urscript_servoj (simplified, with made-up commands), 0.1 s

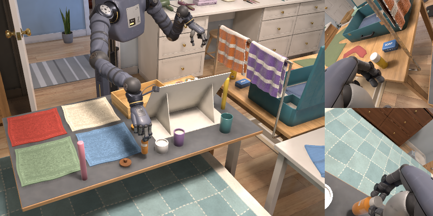R joints 52 49 -26 44 40 -58 15, 638 -636 122, 0 0 -100, 84 -55 0, 12, tips 15 32 124, 24 59 125, 6 60 125, -10 42 56, -22 42 51. L joints 14 32 -10 143 19 -110 38, 429 249 203, 8 1 -100, -98 -17 -8, 42, tips 15 -18 124, 24 -75 125, 6 -75 125, -10 -40 66, -21 -39 59. Torso joints 731. Base. Camera 1304 -1603 1004, -44 72 -53, 85 53 3
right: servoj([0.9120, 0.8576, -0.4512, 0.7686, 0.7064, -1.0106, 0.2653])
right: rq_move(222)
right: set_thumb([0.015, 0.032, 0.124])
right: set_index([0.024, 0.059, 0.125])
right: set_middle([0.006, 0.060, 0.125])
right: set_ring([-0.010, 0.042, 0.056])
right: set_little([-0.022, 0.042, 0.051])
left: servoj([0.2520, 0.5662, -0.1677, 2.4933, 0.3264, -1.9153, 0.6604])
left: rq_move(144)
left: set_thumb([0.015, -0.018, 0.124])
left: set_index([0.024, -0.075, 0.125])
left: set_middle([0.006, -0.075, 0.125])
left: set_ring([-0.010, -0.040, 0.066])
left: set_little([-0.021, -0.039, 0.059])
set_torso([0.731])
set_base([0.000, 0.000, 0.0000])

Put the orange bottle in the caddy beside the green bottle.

right: servoj([0.8972, 0.9045, -0.4313, 0.8495, 0.7403, -1.0668, 0.2472])
right: rq_move(254)
right: set_thumb([0.017, 0.052, 0.117])
right: set_index([0.022, 0.049, 0.122])
right: set_middle([0.006, 0.050, 0.121])
right: set_ring([-0.010, 0.043, 0.056])
left: servoj([0.2519, 0.5662, -0.1678, 2.4948, 0.3261, -1.9162, 0.6608])
left: set_ring([-0.010, -0.040, 0.065])
set_base([0.000, 0.000, -0.0003])
